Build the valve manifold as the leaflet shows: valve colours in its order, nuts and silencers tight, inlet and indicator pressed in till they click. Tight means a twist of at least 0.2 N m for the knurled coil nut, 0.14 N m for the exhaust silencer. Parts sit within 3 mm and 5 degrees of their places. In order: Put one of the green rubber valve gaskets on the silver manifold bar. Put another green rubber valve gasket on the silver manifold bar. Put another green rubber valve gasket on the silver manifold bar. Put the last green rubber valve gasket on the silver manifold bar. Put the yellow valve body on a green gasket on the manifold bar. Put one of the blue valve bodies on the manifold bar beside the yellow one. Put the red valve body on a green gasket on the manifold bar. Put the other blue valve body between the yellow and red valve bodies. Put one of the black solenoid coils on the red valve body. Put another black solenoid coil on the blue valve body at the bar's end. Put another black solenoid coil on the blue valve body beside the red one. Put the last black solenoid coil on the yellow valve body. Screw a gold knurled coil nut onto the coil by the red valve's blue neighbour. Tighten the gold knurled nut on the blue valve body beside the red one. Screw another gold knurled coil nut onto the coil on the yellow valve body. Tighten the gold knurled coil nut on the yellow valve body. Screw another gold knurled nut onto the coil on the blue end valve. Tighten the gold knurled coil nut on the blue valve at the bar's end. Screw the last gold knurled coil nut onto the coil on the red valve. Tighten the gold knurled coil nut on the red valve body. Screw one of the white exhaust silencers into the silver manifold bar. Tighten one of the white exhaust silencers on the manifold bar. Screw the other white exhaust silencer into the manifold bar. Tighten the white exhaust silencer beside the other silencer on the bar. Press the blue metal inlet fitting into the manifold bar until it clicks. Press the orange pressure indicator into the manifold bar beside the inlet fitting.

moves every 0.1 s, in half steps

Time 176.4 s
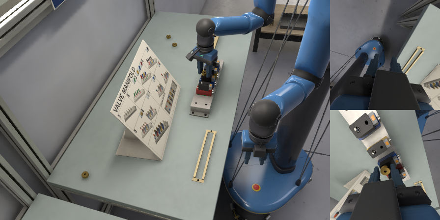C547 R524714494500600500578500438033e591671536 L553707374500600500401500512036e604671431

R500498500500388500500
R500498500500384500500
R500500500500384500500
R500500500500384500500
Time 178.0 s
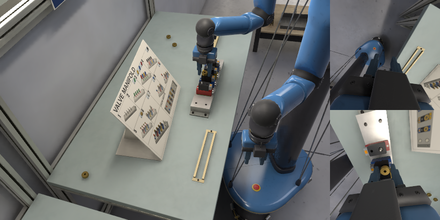C547 R524713494500600500402500520033e590671536 L553707374500600500401500512036e604671431

R500500500500384500500
R500498500500384500500
R500498500500384500500
R500500500500384500500
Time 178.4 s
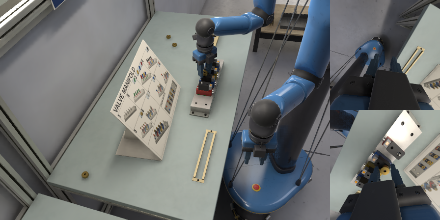C547 R524713494500600500422500437033e590671535 L553707374500600500401500512036e604671431

R502500501500384500500
R500500500500384500500
R500500500500384500500
R500500500500392500500
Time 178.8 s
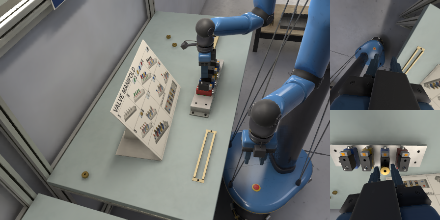C547 R524713494500600500489500401033e590671535 L553707374500600500401500512036e604671431

R500500500500432500500
R500500500500476500500
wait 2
R500498500500500500467
hold
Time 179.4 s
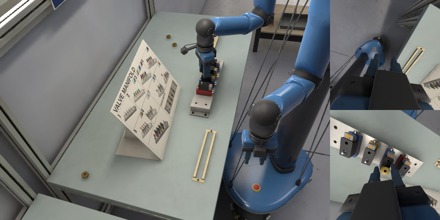C547 R524713494500600501530500405033e590671535 L553707374500600500401500512036e604671431

hold
hold
hold
hold
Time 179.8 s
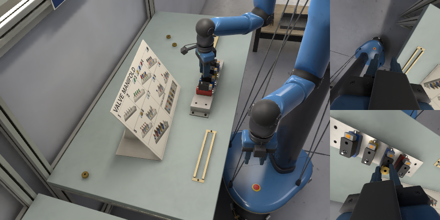C547 R524713494500600501530500405025e590671535 L553707374500600500401500512036e604671431

R502500501500510500500
R502500501500550500500
R500500500500592500500
R500500500500612500500
